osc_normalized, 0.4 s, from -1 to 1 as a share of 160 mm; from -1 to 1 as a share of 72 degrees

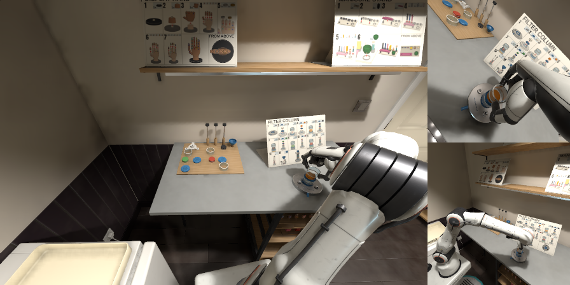R 453 -456 999, 0 0 -100, 98 22 0, 31, tips 22 30 161, 23 102 160, 9 64 89, -15 61 79, -31 60 72. Base. Camera 28 140 1553, 81 -14 -57, -17 -99 0

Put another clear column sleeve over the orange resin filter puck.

[0.007, -0.002, -0.140, 0.000, 0.000, 0.000, 0.76, 0.000, 0.000, 0.000, 0.000, 0.000, 0.000, 0.000, 0.000, 0.000, 0.000, 0.000, 0.000, 0.000, 0.000, 0.000, 0.000, 0.000, 0.000]
